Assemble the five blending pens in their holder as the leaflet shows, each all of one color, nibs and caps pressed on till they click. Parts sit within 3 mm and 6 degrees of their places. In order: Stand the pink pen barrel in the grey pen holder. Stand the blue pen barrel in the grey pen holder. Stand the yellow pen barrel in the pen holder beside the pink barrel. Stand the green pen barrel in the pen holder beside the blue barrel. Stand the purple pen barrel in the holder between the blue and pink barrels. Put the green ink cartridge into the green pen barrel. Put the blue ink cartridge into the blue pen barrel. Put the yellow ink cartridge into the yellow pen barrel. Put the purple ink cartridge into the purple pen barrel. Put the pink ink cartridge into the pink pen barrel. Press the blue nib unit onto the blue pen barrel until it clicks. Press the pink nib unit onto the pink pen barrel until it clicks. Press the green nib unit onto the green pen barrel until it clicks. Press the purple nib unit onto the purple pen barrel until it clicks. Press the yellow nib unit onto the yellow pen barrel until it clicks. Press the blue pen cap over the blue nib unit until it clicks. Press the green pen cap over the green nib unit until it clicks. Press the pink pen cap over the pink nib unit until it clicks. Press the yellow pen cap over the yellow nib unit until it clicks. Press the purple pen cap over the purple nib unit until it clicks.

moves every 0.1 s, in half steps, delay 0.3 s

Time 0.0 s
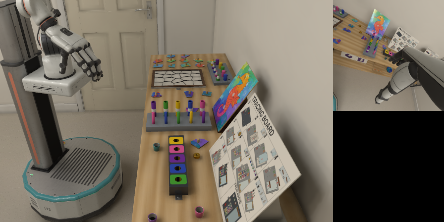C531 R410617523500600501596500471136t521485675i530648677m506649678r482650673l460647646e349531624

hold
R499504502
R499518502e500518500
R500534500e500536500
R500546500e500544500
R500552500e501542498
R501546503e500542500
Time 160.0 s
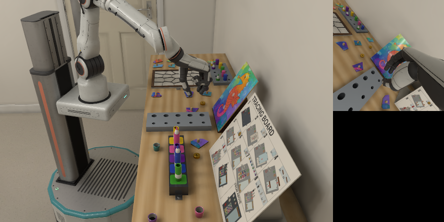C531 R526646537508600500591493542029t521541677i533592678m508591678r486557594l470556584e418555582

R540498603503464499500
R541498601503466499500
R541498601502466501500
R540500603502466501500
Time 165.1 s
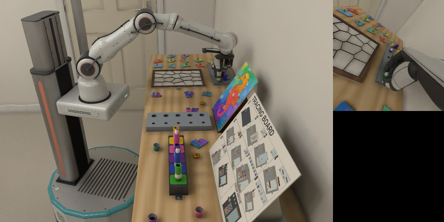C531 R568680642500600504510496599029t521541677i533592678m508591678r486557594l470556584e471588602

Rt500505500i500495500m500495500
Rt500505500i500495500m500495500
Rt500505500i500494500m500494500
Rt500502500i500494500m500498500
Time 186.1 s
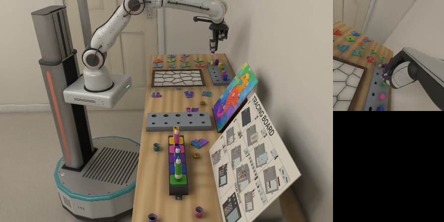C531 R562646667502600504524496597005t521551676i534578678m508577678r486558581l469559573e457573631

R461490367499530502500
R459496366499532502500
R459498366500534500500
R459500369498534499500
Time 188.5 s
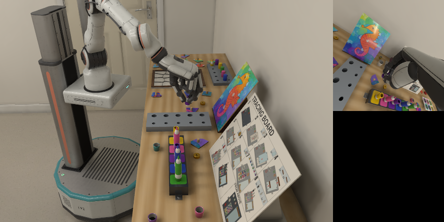C531 R514638501511599498599489487005t521551676i534578678m508577678r486561580l469560572e421563591

R470532394
R478550425
R487552457498502499500
R494540482
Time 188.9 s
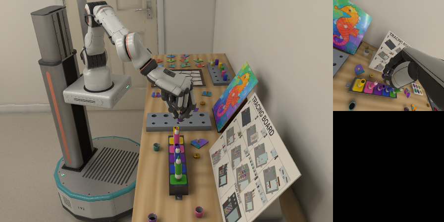C531 R506640474510599496596489476005t521551676i533577678m508577678r486561580l469560572e423573576

R499522497
R499510502t500507498i499495498
R499504502t500505499i499496499m501497499
hold
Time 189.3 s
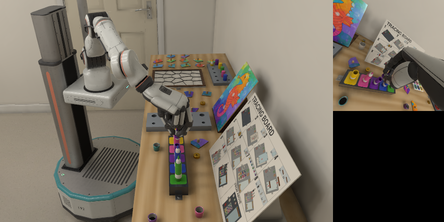C531 R504650465511599496596489475005t521551676i533577678m508577678r486561580l469560572e424582567

hold
Rl501500501
hold
hold
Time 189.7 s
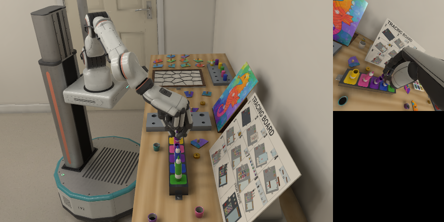C531 R504652465511599495596488475005t520550676i534577678m509577678r486561580l469560572e424582567

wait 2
R500498504
hold
R500496504
Rt502506498
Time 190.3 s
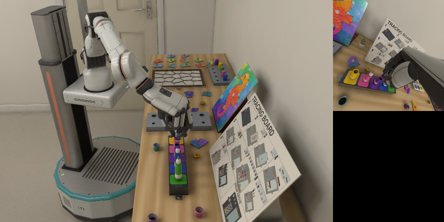C531 R504652465511599495596488475005t520550676i533577678m509577679r486561580l469560573e424582567

hold
hold
hold
hold
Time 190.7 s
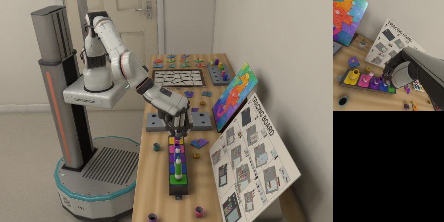C531 R504651465511599495596488475005t521550676i533577678m509577679r486561580l469560573e424582567

hold
R498508503491500504500
R498518503483500504500
R499518506487500501500
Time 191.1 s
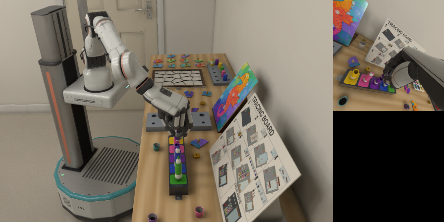C531 R504651465511599495596488475005t521550676i533577678m509577678r486561580l469560573e424582567

R498514503
R499514502
R499514502
R498514503
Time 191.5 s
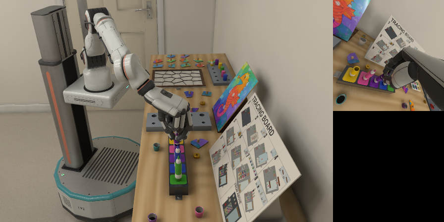C531 R504655465509599487596488476005t521550676i533577678m509577678r486561580l469560573e424579570

R498516503
R496520502
R496526502t501507498i499496498m499496497
R496532502t501508498
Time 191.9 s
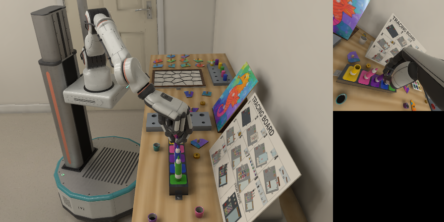C531 R504658465509599487596488476005t521550676i533577678m509577678r486561580l469560573e424579570

R496538502t501509498
Rt501505499i499496499m500496499
Rt501504499i499497499m500497499r500499502l501499501
Rm500496499r500499503l501498502
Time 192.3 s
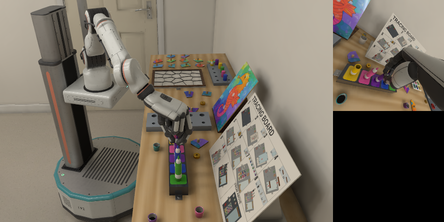C531 R504659465510599486596487476005t520552675i534578678m509577678r486561580l469560573e424579570

hold
R497532501t501503500m500497499
R499518502t500501500i500499500m500499500r500500499l500501500
R502502501t500499500i500501500m500501500l500501499
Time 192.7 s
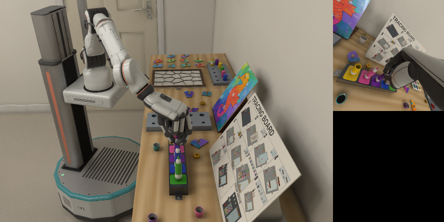C531 R503659465510599486596487476005t520552675i533579678m509577678r486560582l469558574e424579570

R502500501t500498500i500501500m500501500
Rt500498500i500502500m500502500
Rt500497500i500503500m500503500
Rt500493500i500508500m500508499r500500501l501500501
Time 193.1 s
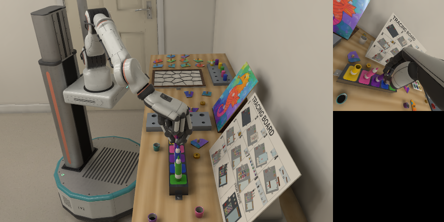C531 R504658465509599487596488476006t520551675i534580678m509578678r486560582l469559574e424579570

Rt501488501i500513500m500515499r500497504l500500504
R499496502m500511500r500496505l500500505
R499484502t501496501i500505500m500505500r500496505l501497507
R498474503t500502500i500499500r500498504
